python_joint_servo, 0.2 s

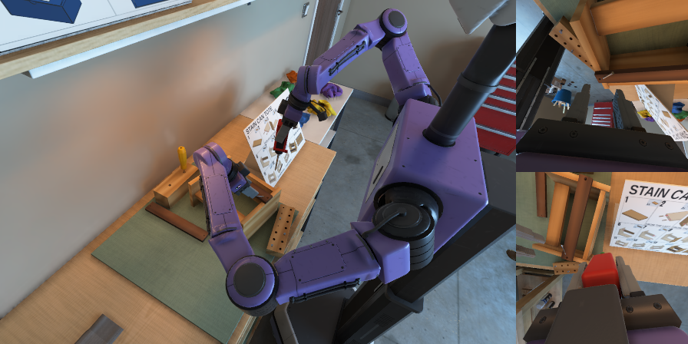R joints 136 35 56 121 -53 -73 80, 445 -87 332, 25 7 -97, 27 -96 0, 46. L joints 64 44 112 96 76 105 69, 455 101 228, -35 -50 -79, 81 -58 0, 40. Torso joints 847. Base. Camera 218 633 874, 27 -66 -70, -89 -45 9
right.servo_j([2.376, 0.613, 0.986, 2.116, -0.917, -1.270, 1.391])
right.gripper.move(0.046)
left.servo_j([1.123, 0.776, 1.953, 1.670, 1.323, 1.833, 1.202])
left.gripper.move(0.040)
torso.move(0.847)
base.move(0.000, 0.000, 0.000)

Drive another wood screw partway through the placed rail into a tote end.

right.servo_j([2.379, 0.614, 0.987, 2.118, -0.915, -1.272, 1.392])
right.gripper.move(0.036)
left.servo_j([1.141, 0.815, 1.944, 1.778, 1.259, 1.768, 1.147])
